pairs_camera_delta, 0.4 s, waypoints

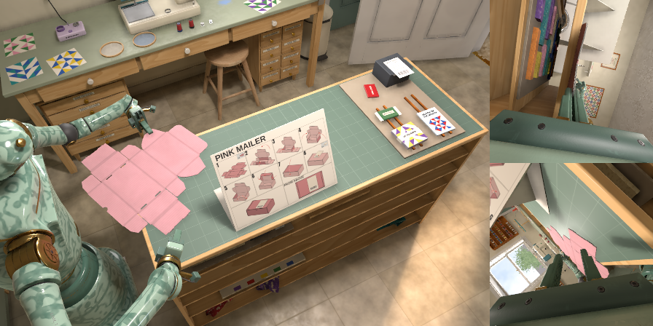R -219 242 1230, -1 -41 91, -31 87 39, 35. L -397 -128 1615, 60 63 -49, -4 -59 -81, 2. Base. Camera 1220, -4 -59 -81

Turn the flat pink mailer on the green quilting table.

R: position x=+0 y=+0 z=+0 | L: position x=+9 y=+6 z=-1 rotation rx=+0.1 ry=+2.0 rz=+2.9 grip=+26 | base forward=+0 left=+0 turn_left=+0.0
